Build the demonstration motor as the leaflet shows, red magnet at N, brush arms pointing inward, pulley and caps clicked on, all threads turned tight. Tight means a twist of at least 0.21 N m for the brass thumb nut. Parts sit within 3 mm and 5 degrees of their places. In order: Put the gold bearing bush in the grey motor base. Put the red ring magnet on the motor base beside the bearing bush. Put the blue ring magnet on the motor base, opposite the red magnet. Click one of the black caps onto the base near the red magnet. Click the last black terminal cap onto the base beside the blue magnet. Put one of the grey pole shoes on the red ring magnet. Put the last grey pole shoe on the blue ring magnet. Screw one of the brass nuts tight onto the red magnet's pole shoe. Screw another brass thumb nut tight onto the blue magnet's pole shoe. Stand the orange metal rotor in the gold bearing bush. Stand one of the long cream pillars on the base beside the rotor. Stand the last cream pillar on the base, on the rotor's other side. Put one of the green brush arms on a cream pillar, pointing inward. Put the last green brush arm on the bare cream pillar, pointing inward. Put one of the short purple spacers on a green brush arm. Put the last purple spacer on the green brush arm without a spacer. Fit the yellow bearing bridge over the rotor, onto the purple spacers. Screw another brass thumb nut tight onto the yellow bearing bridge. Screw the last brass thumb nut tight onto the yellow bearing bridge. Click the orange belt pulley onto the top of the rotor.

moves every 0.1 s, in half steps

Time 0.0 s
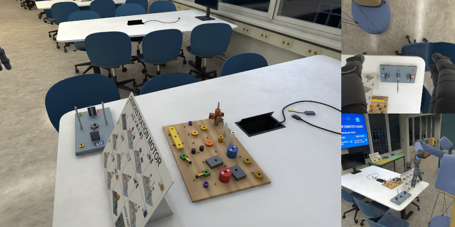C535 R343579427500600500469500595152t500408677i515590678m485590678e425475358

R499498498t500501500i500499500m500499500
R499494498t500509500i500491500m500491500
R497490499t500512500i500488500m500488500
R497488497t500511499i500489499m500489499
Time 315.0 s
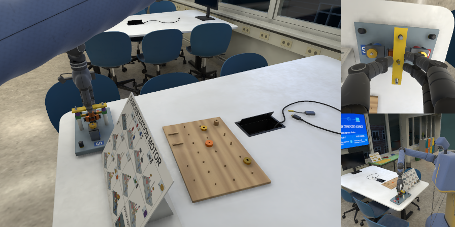C535 R406627452499600503465496594021t500478676i515522677m485521678e485501386

R502498499
R500500500
R497502499
R496500500
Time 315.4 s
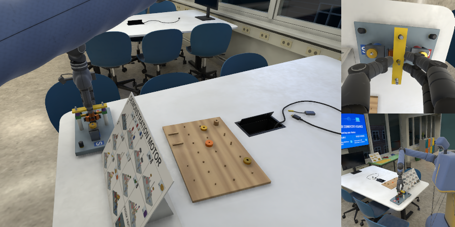C535 R407628452498600503465496594021t500478676i515522677m485521678e486501386

hold
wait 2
R497500499
R497502499t500511496i500491497m500491497
R497504499t500504499i500497499m500497499
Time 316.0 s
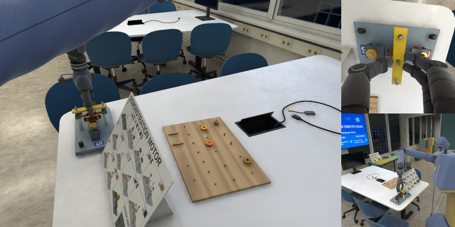C535 R406628452498600503465496594021t500478676i515522677m485521678e486501387

Rt500499500i500501500m500501500
Rt500498500i500502500m500502500
Rt500497500i500503500m500503500
Rt500496500i500504500m500504500
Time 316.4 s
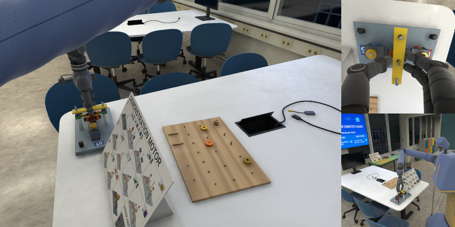C535 R406628452499600503465496594026t500476676i515524678m485524678e486502387

Rt500493500i500506500m500507500
hold
hold
R497478499t500498500
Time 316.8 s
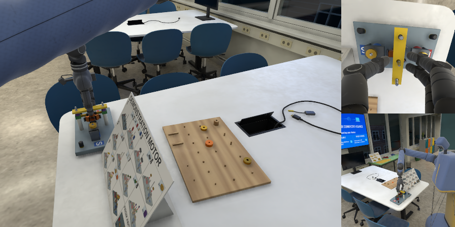C535 R406629452498600503465496594038t500469676i515529678m485530678e486502387

R500458500500498500500i500501500
R513446499500488500500e505466478
R532448498500478500500e515464465
R560454497500470500500e528470450
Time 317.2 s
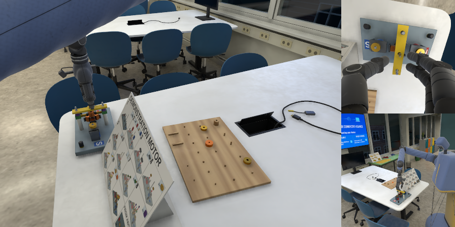C535 R410619452498600503458496591040t500468676i515530678m485530678e487495382

R584466497500464500500e539480440
R600478498499462498500
R609488498499462498500
R608496496499464498500t500504499i500497499m500497499e539500440
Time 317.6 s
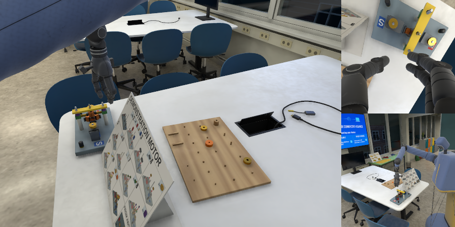C535 R430615451497600503435496576040t500468676i515530678m485530678e496492369

R610502496499464498500t500501500i500499500m500499500e536502444
R608506496499464498500t500505499i500497499m500496499e530504451
R609510498499464498500t500499501i500501501m500501501e528506456
R611514497501466497500t500504499i500497499m500497499e526508460
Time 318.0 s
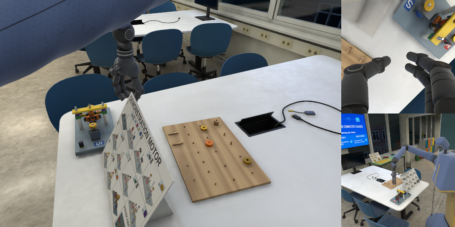C535 R454616450496600502418496557034t500471676i515528677m485528677e502492358

R610516496501466497500t500498501i500501501m500501501e523510463
R608518496501466497500e519512469
R607518497501466497500e515512475
R608520496499464498500e517518479
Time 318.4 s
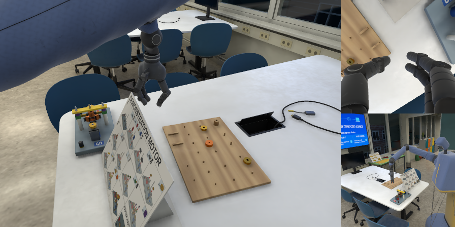C535 R477621450496600501406496534037t500470677i515529678m485529678e506493351

R606524495499464498500e522538481
R607526497501466497500e521546488
R607530497501466497500
R605532498501464497500e515546495
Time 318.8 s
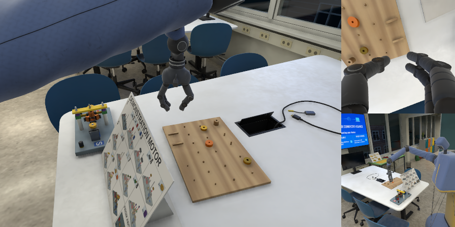C535 R500627449495600500401495509037t500470677i515529678m485529678e510500347

R604534496501462497500e512546503
R599538496501462497500e508544512
R592538499501464497500e507546510
R573540497501468497500e505548515
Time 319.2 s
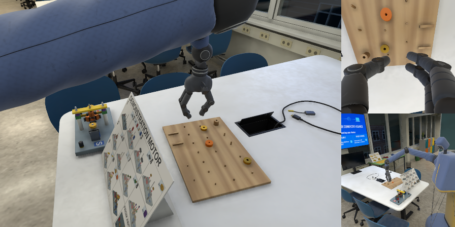C535 R522635449495600499402495482037t500470677i515529678m485529678e512509348

R556536496501472497500
R532530498501480497500
R515524500501486497500
R505514502
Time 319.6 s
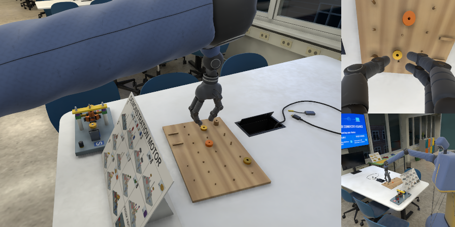C535 R530643448496600498406495467037t500470677i515529678m485529678e512514350

hold
hold
hold
hold
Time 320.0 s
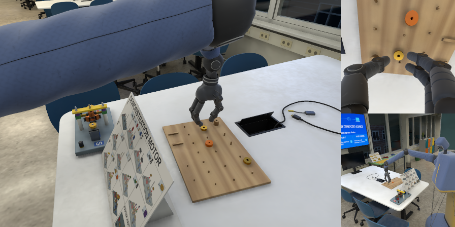C535 R531644448496600499406496466037t500470677i515529678m485529678e512514350

hold
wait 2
R496502500500488500500e500518509
R496508500500478500500e502528508
R496516502500470500500e500528513
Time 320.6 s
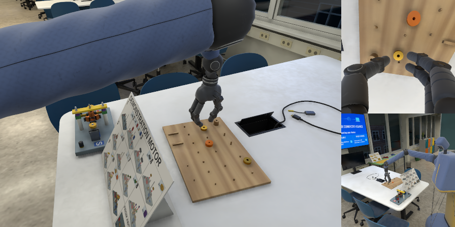C535 R531645449496600499409496459037t500470677i515529678m485529678e513516350

R498520501499464498500
R496520502499464498500
R496522500500470500500t500505500i500496500m500495500e497522512
R497524499502482499500t500512500i500488500m500487500e502532508
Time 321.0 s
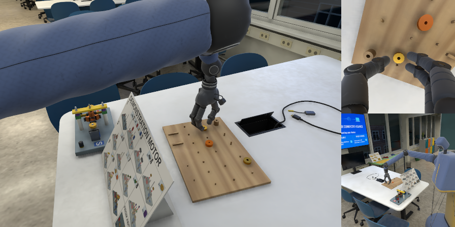C535 R530650449497600497422496438035t500470677i515529678m485528678e512518353

R499524498t500512500i500488500m500487500
R497514499t500502499i500498499m500498499
Rt500505497i500497498m500496497
Rt500511495i500492496m500491495
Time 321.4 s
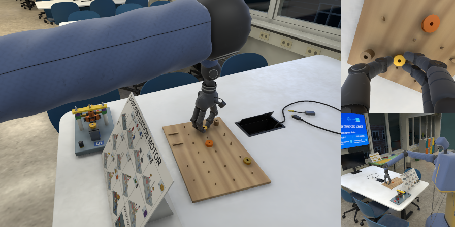C535 R531653449497600498424497435021t500478676i515522678m485521678e513521352

Rt500515495i500489497m500488496
hold
Ri500490497
R497498497
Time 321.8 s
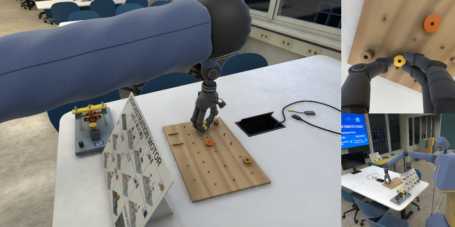C535 R531653449498600498424497435019t500479676i515521678m485520677e513521352

R497490497
R495478498498500501500
R489466501498494501500
R480458500500488500500
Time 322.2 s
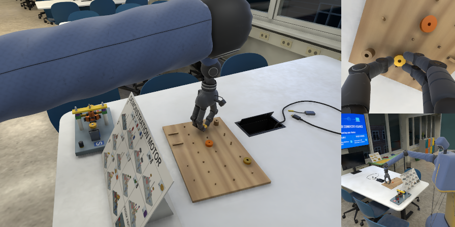C535 R530650449497600497425496434019t500479676i515521678m485520678e512519352

R465456501500480500500
R448454502500474500500
R428452507500468500500
R412454505498466501500e487464510
